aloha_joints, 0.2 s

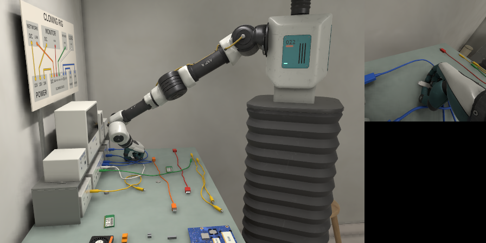R joints 12 57 7 -151 80 -24, 14 -709 -4, -21 -31 -93, -89 46 5, 6, tips 18 32 105, 18 63 108, 6 44 73, -10 40 65, -22 40 56. Torso joints 446. Base. Camera 1146 42 470, -90 -39 -21, -40 92 0
[0.202, 0.993, 0.126, -2.629, 1.398, -0.427, 0.06, 0.018, 0.032, 0.105, 0.018, 0.063, 0.108, 0.006, 0.044, 0.073, -0.010, 0.040, 0.065, -0.022, 0.040, 0.056, 0.446, 0.000, 0.000, 0.000]

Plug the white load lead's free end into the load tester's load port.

[0.229, 0.990, 0.095, -2.651, 1.384, -0.435, 0.09, 0.017, 0.030, 0.107, 0.018, 0.063, 0.108, 0.006, 0.043, 0.074, -0.010, 0.041, 0.065, -0.022, 0.040, 0.058, 0.446, 0.000, 0.000, 0.000]
